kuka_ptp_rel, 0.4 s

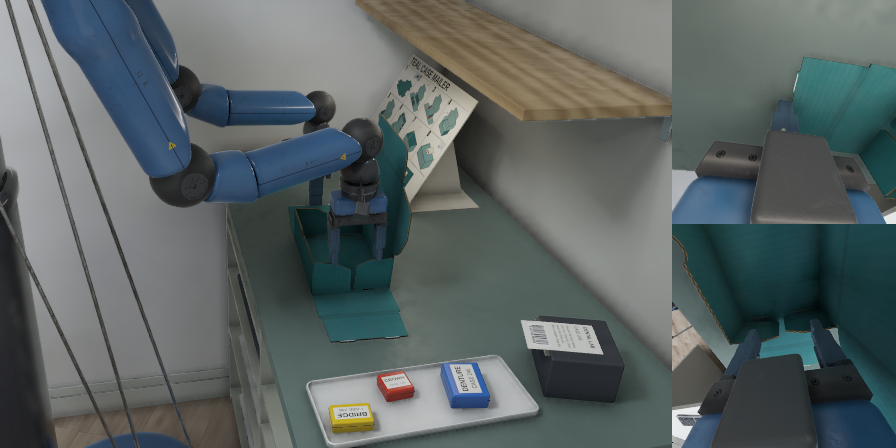R joints -17 16 81 0 -97 -70, 517 -82 81, 2 0 -100, 100 -4 2, 73. L joints 10 18 66 0 -84 -14, 531 299 13, 0 0 -100, -6 -100 0, 0. Torso joints 832. Base. Camera 160 -1195 735, 24 86 -45, 97 -25 5

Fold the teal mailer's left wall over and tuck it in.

R: PTP_REL {A1 0.06, A2 -0.04, A3 0.04, A4 0.03, A5 0.01, A6 -0.06}
R: GRIP(73.6)
L: PTP_REL {A1 -0.30, A2 -0.69, A3 3.64, A4 -0.03, A5 -2.94, A6 0.31}
L: GRIP(0.2)
